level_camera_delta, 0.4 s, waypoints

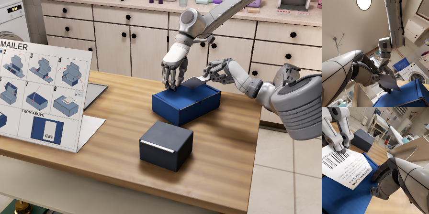R 59 528 1042, 1 100 1, -64 1 -77, 19, tips 15 31 133, 25 66 134, 6 67 134, -11 44 67. L 165 459 979, -75 44 49, 37 90 -24, 0, tips 18 -47 133, 25 -58 135, 6 -57 134, -12 -47 60. Base. Camera 1410, 1 51 86, 100 -1 0

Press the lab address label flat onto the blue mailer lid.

R510471512499499501503t500500501i500505502m500503502r500500504 L498502501500500500500t496495498i499504498m500501499r500500500 B500500500
